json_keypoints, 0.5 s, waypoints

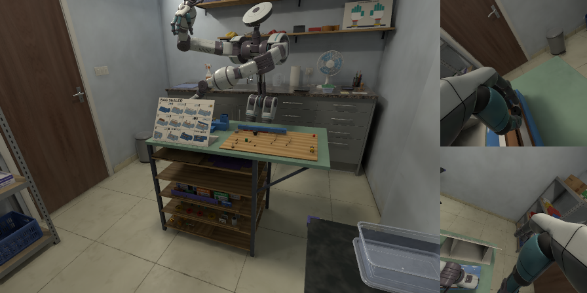R 650 -221 1494, 0 0 -100, 100 0 0, 119, tips 21 -14 152, 30 130 154, 6 130 155. L 647 -192 918, 0 1 -100, -38 93 1, 25, tips 21 -35 153, 33 -81 155, 9 -81 155. Base. Camera 1834 1043 1395, -70 -58 -41, -63 78 -4
{"right": {"points": [649.8, -221.0, 1613.8, 580.2, -220.9, 1493.9, 719.2, -220.7, 1493.7], "thumb": [21.3, -13.6, 151.9], "index": [30.0, 129.6, 153.6], "middle": [5.7, 130.3, 154.5]}, "left": {"points": [647.0, -193.3, 1037.6, 638.7, -171.3, 917.8, 655.7, -212.9, 917.4], "thumb": [20.8, -35.3, 153.3], "index": [33.5, -80.8, 155.1], "middle": [8.5, -80.6, 154.9]}, "base": [0.0, 0.0, 0.000]}

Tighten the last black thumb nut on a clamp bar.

{"right": {"points": [649.7, -220.8, 1614.3, 580.2, -220.7, 1494.3, 719.2, -220.6, 1494.3], "thumb": [21.2, -13.5, 151.9]}, "left": {"points": [646.6, -192.9, 1037.4, 627.4, -181.2, 917.4, 667.1, -202.7, 917.4], "thumb": [21.1, -36.0, 153.3], "middle": [8.5, -80.7, 154.9]}}
